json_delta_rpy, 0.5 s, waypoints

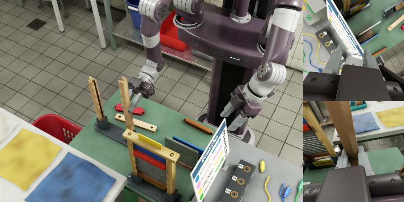R 506 -220 237, 96 0 -29, 0 -100 -1, 23. L 478 184 381, 29 -34 -89, -67 -74 7, 47. Base. Camera 1184 375 1305, -53 -38 -76, -53 85 -5

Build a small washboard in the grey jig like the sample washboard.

{"right": {"position": {"x": 1.6, "y": -2.1, "z": -46.1}, "rotation": {"roll": -0.3, "pitch": -0.6, "yaw": 0.0}, "grip": 0.00}, "left": {"position": {"x": 0.4, "y": -0.4, "z": -0.1}}, "base": {"forward": 0.1, "left": 0.0, "turn_left": 0.0}}
